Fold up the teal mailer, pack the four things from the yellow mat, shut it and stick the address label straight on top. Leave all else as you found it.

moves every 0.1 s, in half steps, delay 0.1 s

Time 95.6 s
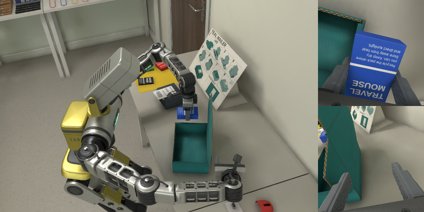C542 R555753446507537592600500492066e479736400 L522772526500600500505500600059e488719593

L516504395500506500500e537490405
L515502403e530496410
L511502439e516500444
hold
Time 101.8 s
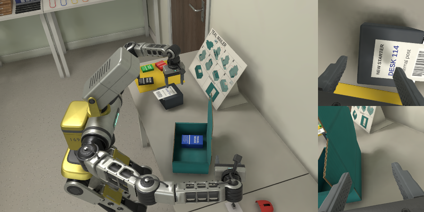C542 R555753446507537592600500492066e479736400 L506771590501600500405501467075e447737626

L474500546502464500500
L474500546502464502500
L474500546500464502500
L472502546500464500500
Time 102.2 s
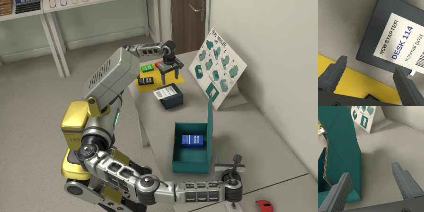C542 R555753446507537592600500492066e479736400 L499772601500600500420500440075e437744628

L470504546500464500500
L468506543500464500500
L467506541500464500500e457512501
L465506541502464500500e451504500
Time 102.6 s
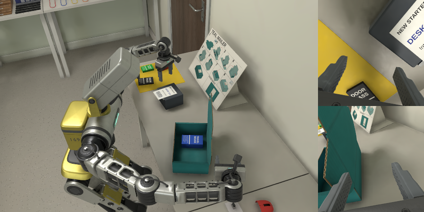C542 R555753446507537592600500492066e479736400 L493772611500600499440500420075e428749628

L461508538502464500500e456504496
L461510536502464500500e452508496
L459510536500464500500e452508494
L460510534500464500500e453506492
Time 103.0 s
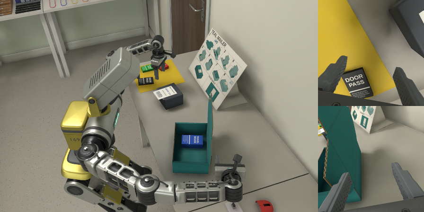C542 R555753446507537592600500492066e479736400 L484774619500600500464501407075e418750627

L460512534500464502500e457500491
L460512534500464502500e451494489
L460512534500464500500e453490488
L460510534500464500500e454488486
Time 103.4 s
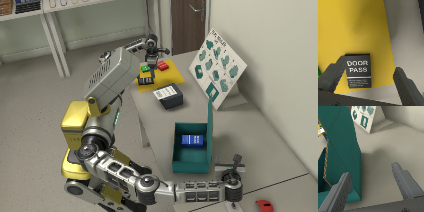C542 R555753446507537592600500492066e479736400 L475777627500600500491500400075e407750625

L462508532500466500500e458486487
L476506520500478500500e473490491
hold
L500500500
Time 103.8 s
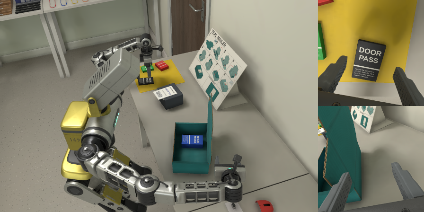C542 R555753446507537592600500492066e479736400 L469778632500600500512500401075e401748623

hold
L496506499
L482528499e471488489
L468554498500500500497e451480477
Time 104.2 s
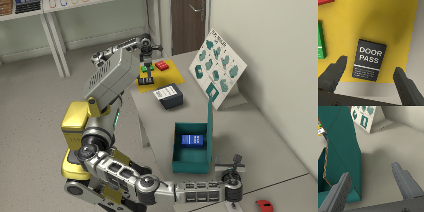C542 R555753446507537592600500492066e479736401 L468780632500600500511500401075e399747622

L470568497e457484478
Re500500498 L484572497500500500497e472496485
L494552499
L500526500
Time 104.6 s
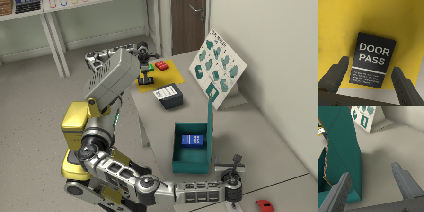C542 R555753446507537592600500492066e479736400 L463794632499600500511500401069e392745619

L500510500
L500502500
L500500500500500500497
L500500500500500500496
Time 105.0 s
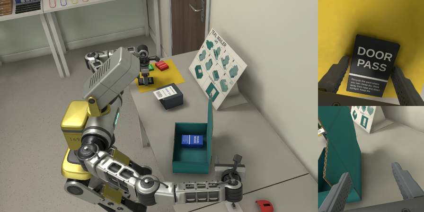C542 R555753446507537592600500492066e479736400 L463796632500600500511500401066e392745619

hold
L500500500500500500497
hold
L500500500500500500497
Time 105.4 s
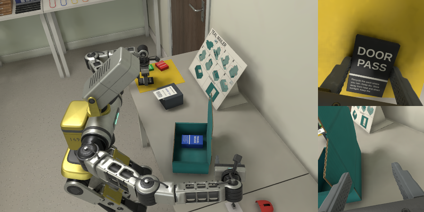C542 R555753446507537592600500492066e479736400 L463796632500600500511500401062e392745619

hold
hold
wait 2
L500482500500500500496
L500460500500500500509
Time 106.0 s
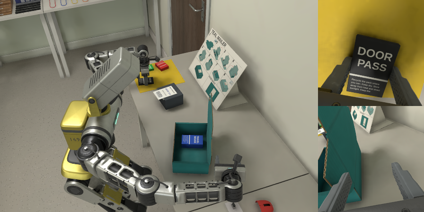C542 R555753446507537592600500492066e479736400 L463796632500600500511500401060e392745619

L500430500
Re498500500 L502408498e510456504
L520406487500502500500e521430508
L546420471500506500500e540428513
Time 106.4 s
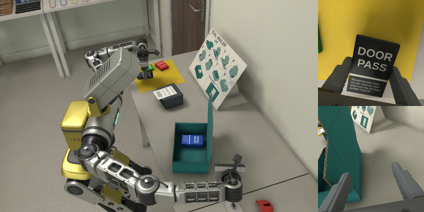C542 R555753446507537592600500492066e479736400 L463779632500600500511500401060e395736620

L570452457500518500500e563456523
L584482448500530500500e582488530
R500500500 L589496442500536500500e596508531
L588500438500536500500e599522527
